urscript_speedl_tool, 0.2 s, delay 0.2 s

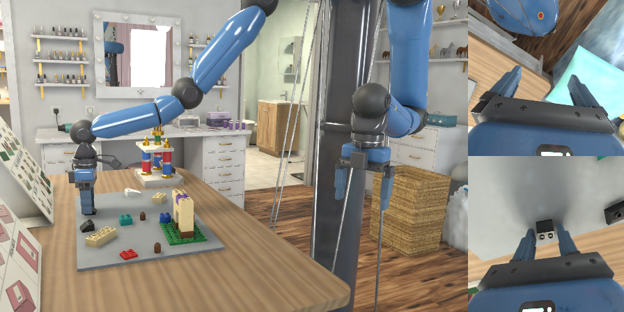R -424 395 1098, 0 100 0, 23 0 -97, 43. L 298 268 847, 0 100 0, 77 0 -64, 94. Base. Camera 424, 1 20 98, 100 -3 0

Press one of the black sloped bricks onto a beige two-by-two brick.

speedl(in_tool([0.001, 0.000, -0.004, 0.00, 0.00, 0.00]), a=5) # right
rq_move(255) # right
speedl(in_tool([0.000, 0.000, 0.000, 0.00, 0.00, 0.00]), a=5) # left
rq_move(0) # left
set_base([0.000, 0.000, 0.00])
